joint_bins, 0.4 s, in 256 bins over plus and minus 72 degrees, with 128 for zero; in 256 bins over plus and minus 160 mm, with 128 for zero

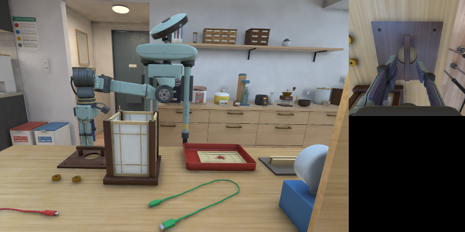R joints 78 97 -82 100 99 -97 107, 678 -228 883, 0 1 -100, -99 -12 0, 40. Torso joints 612. Base. Camera 1322 182 1159, -97 -10 -24, -11 99 3

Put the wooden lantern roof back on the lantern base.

128 126 126 129 125 130 129 55 128 128 128 128
